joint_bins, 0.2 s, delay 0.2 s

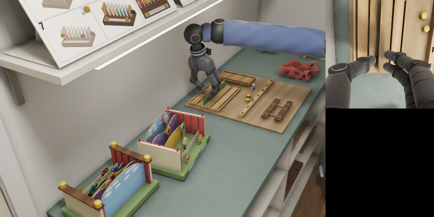R joints 31 33 34 50 -38 -101 -142, 671 -902 893, -21 -8 -97, -68 73 9, 17, tips 0 -20 177, 15 19 178, -15 19 178. Torso joints 943. Base. Camera 1041 322 1595, -12 -84 -52, -98 19 -7

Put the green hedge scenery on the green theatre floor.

128 129 125 124 129 132 129 29 128 128 128 128 128 128 128 128 128 128 128 128 128
